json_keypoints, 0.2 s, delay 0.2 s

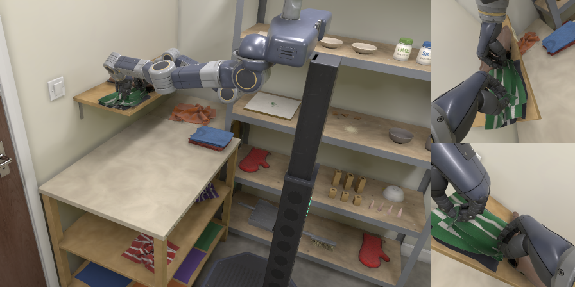R 710 -116 1165, 22 1 -97, 97 -2 22, 0, tips 16 40 123, 21 55 125, 4 53 125, -13 49 122, -28 51 109. L 709 6 1167, 18 -5 -98, -25 96 -9, 1, tips 16 -41 123, 21 -57 125, 4 -57 124, -13 -53 122, -27 -55 109. Base. Camera -207 1261 1837, 30 -81 -50, -92 -39 7
{"right": {"points": [682.9, -117.3, 1281.9, 699.9, -116.2, 1162.7, 719.4, -116.5, 1167.2], "thumb": [15.9, 39.8, 123.1], "index": [21.5, 54.7, 125.1], "middle": [4.4, 53.1, 124.9], "ring": [-12.6, 49.3, 121.5], "little": [-27.9, 51.2, 109.0]}, "left": {"points": [687.7, 11.8, 1285.4, 706.2, 15.7, 1166.4, 711.3, -4.3, 1168.4], "thumb": [16.3, -41.0, 122.7], "index": [20.9, -56.8, 124.8], "middle": [3.8, -56.6, 124.4], "ring": [-12.9, -52.8, 122.1], "little": [-27.3, -54.7, 108.9]}, "base": [0.0, 0.0, 0.000]}

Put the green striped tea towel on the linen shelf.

{"right": {"points": [683.1, -117.5, 1280.6, 699.1, -116.2, 1161.2, 718.9, -116.6, 1165.6], "thumb": [16.0, 46.8, 120.8], "index": [20.7, 49.5, 123.2], "middle": [4.1, 50.9, 123.8], "ring": [-12.6, 49.5, 121.5], "little": [-27.8, 51.4, 109.0]}, "left": {"points": [688.2, 11.0, 1284.2, 706.3, 14.6, 1165.3, 711.2, -4.7, 1167.1], "thumb": [16.6, -46.6, 120.6], "index": [21.0, -52.6, 122.9], "middle": [3.9, -54.7, 123.6], "ring": [-12.9, -53.5, 122.0], "little": [-27.1, -55.6, 108.9]}, "base": [-0.1, 0.0, 0.000]}
